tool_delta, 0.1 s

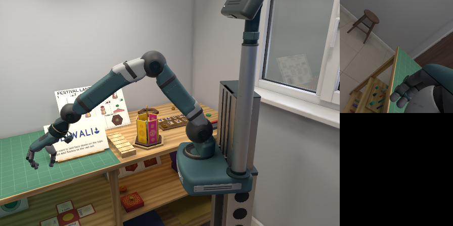R -498 557 885, -10 99 5, -96 -8 -28, 37, tips 15 21 124, 21 73 126, 4 73 125. Base. Camera 729, -1 37 93, 100 1 0

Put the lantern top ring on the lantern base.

R440505499500501513500t500500500i500500500m500500500 B500500500
